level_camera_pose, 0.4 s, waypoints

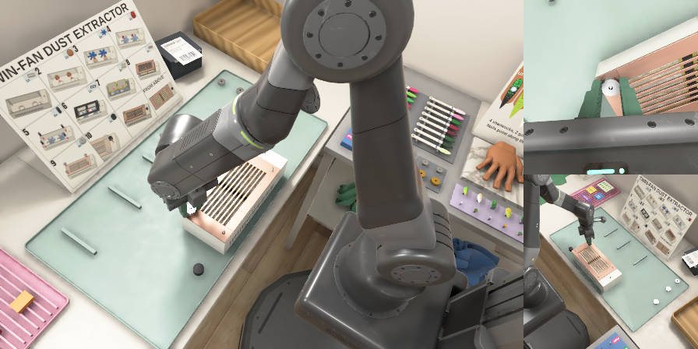R -71 696 385, 0 100 0, 79 0 61, 22. Base. Camera 790, 10 82 57, 99 -12 0
R482674346500600500579500561022 B500500500

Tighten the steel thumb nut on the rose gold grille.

R482674347500600500597500477009
